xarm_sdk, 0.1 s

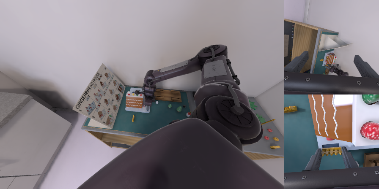R 394 -327 63, 0 0 -100, 70 -71 0, 47. L 263 439 365, 66 -56 -50, 45 -23 86, 110. Base. Head -38 52. Camera 112 -46 715, 48 -38 -79, -61 -79 0
right.set_servo_cartesian([393.5, -327.4, 63.3, -179.7, 0.1, 44.5])
right.set_gripper_position(361)
left.set_servo_cartesian([262.6, 438.7, 365.2, 120.2, 5.7, 53.1])
left.set_gripper_position(850)
base.move(0.0, 0.0, 0.0)
head.move(-37.9, 52.0)

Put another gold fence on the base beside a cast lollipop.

right.set_servo_cartesian([393.1, -327.3, 58.7, -179.8, -0.1, 44.4])
right.set_gripper_position(287)
left.set_servo_cartesian([262.3, 438.9, 364.9, 120.1, 5.7, 53.1])
base.move(0.0, -0.1, 0.0)
